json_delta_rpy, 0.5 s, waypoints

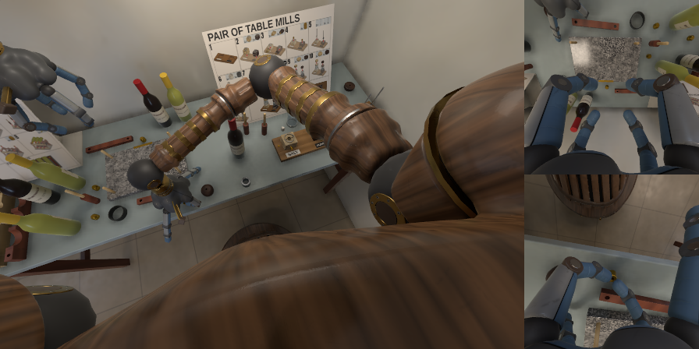R 372 199 875, 0 0 -100, 56 83 0, 8, tips 0 -13 163, 143 0 160, 0 15 163, -142 0 161. L 603 353 1188, 1 -1 -100, -72 70 -1, 76, tips 0 48 179, 48 0 179, 0 -48 179, -48 0 179. Base. Camera 91 -16 1621, 36 -13 -92, -34 -94 0

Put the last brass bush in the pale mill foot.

{"right": {"position": {"x": 0.2, "y": -1.5, "z": 9.3}, "rotation": {"roll": -0.1, "pitch": -0.2, "yaw": -0.2}, "grip": 0.00, "thumb": {"thumb_x": 0.0, "thumb_y": 5.7, "thumb_z": -3.5}, "index": {"index_x": -15.1, "index_y": 0.0, "index_z": 10.4}, "middle": {"middle_x": -0.7, "middle_y": -9.5, "middle_z": -6.5}, "ring": {"ring_x": 12.8, "ring_y": 0.0, "ring_z": 9.6}}, "left": {"position": {"x": -0.1, "y": 0.0, "z": 0.1}, "rotation": {"roll": 0.1, "pitch": 0.0, "yaw": 0.0}, "thumb": {"thumb_x": 0.0, "thumb_y": 0.1, "thumb_z": 0.0}, "index": {"index_x": 0.1, "index_y": 0.0, "index_z": -0.1}, "middle": {"middle_x": -0.1, "middle_y": -0.1, "middle_z": 0.2}, "ring": {"ring_x": 0.1, "ring_y": -0.2, "ring_z": -0.3}}, "base": {"forward": 0.0, "left": 0.1, "turn_left": 0.0}}
